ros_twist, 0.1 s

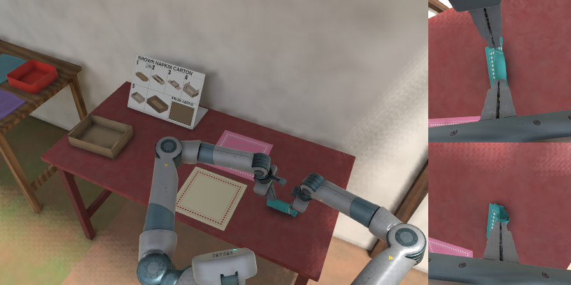R 653 -12 894, 26 21 -94, -96 -2 -27, 2. L 652 84 894, 27 -20 -94, -96 -3 -27, 2. Base. Camera -310 -153 2158, 62 34 -70, 49 -87 2

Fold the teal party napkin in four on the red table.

right_twist: {linear: {x: -0.072, y: -0.001, z: -0.052}, angular: {x: 0.01, y: -0.28, z: 0.08}}
right_gripper: {position: 0.001}
left_twist: {linear: {x: -0.068, y: 0.002, z: -0.055}, angular: {x: 0.01, y: -0.30, z: 0.01}}
left_gripper: {position: 0.000}
cmd_vel: {linear: {x: 0.000, y: 0.000}, angular: {z: 0.00}}
